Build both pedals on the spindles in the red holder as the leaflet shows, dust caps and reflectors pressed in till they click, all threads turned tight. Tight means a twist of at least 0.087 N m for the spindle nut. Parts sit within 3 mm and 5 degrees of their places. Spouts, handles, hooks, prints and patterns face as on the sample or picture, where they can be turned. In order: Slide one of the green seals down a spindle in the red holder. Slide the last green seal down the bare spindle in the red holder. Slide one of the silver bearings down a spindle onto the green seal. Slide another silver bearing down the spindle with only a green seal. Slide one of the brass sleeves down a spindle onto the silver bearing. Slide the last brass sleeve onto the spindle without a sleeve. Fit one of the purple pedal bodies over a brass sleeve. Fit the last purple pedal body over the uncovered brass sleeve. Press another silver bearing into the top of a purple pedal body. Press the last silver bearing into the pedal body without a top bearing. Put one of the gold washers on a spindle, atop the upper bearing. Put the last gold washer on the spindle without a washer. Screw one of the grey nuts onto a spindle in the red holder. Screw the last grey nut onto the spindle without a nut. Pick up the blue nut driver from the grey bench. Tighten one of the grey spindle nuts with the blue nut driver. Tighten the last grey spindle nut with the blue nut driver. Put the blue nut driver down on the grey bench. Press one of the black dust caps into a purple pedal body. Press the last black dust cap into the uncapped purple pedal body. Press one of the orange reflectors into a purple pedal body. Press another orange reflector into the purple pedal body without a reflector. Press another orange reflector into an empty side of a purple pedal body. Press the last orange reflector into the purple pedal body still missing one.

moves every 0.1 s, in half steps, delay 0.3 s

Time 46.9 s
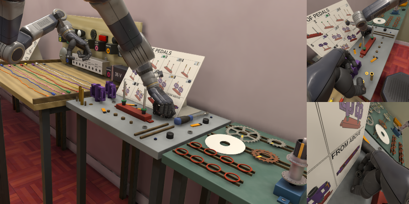C517 R520599506500600500583500444009t517530606i518564607m507543574r490540566l479539559e490523448 L420551537505588453400500491018t517476606i517430608m506457575r490460566l479461560e362539499

Rt500499500i500500501
Rt500501499i500499499
Rt501504498i501497498m500500497r500500497l500500498
R498500496t501505498i501495498
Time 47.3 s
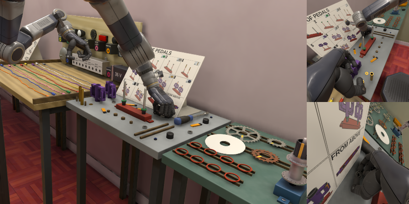C517 R520599506500600500583500444007t517530607i518561608m507543574r490540566l479539559e490523448 L420551537504588453400500491018t517476606i517430608m506457575r490460566l479461560e362539499

R498496496i501495498m500500497r500500497l501500497
R498488496500498500500t500505498i501493498m500500497r500500497l501501497e511496495
R498478496500496500500m500500497r500500497
R496466495500490500500t500506498m500500497r500500497l500500498
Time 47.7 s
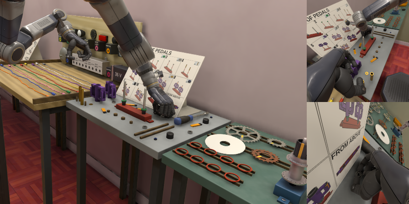C517 R520599506500600500583500444006t518531606i518561607m507543571r490540563l479539557e490523447 L420551537504588453400500491018t517476606i517430608m506457575r490460566l479461560e362539499

R493456494500482500500m500500497r500500497l500500498
R491446493500476500500
R491438493500470500500i501493496m500500497r500501498l500501498
R490436491500468500500
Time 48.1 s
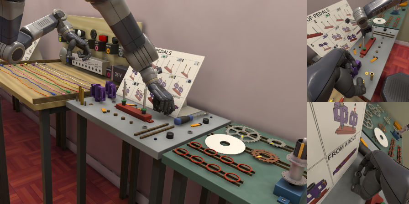C517 R519592506500600500587500450006t518531607i518561608m507543567r490540560l479539554e494525443 L420551537504588453400500491018t517476606i517430608m506457575r490460566l479461560e362539499

R490436491500466500500
R488436492500466500500m500501498r500501499l500501499e524500469
R488434492500468500500e526496474
R488434492500468500500e523494478
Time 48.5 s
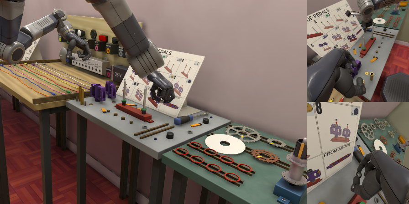C517 R517578505500600500596500473006t518531607i518561608m507543564r490541558l479540552e498527434 L420551537505588453400500491018t517476606i517430608m506457575r490460566l479461560e362539499

R485438491500466500500r499501499l500501499
R480444489500466500500
R474456485500468500500
R466474479500468500500
